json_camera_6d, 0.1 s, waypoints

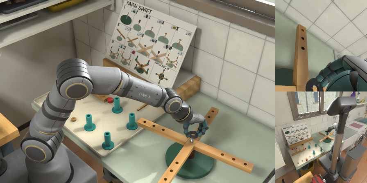R 195 147 1206, 1 79 61, 94 -21 25, 27, tips 14 18 104, 17 59 105, 4 58 105. Base. Camera 991, 0 -79 -61
{"arm": {"position": [0.195, 0.147, 1.206], "rotation": [-0.329, -0.574, 0.750, 0.944, -0.211, 0.253], "gripper": 0.027, "thumb": [0.014, 0.018, 0.104], "index": [0.017, 0.059, 0.105], "middle": [0.004, 0.058, 0.105]}, "base": [0.000, 0.000, 0.000]}

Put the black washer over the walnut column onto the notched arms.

{"arm": {"position": [0.190, 0.159, 1.215], "rotation": [-0.324, -0.578, 0.749, 0.946, -0.198, 0.257], "gripper": 0.013, "thumb": [0.015, 0.033, 0.101], "index": [0.017, 0.050, 0.104], "middle": [0.003, 0.055, 0.104]}, "base": [0.000, 0.000, -0.001]}
